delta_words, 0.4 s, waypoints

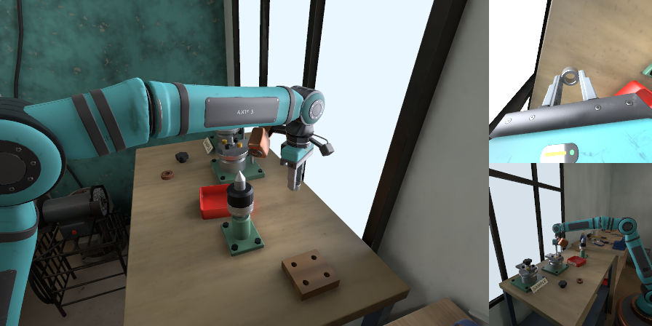R 140 403 603, 0 100 0, -58 0 -81, 32. Camera 437, -1 49 87, 100 1 0

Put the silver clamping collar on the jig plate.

R left 116 up 96 away 90 ccw 3 close 32
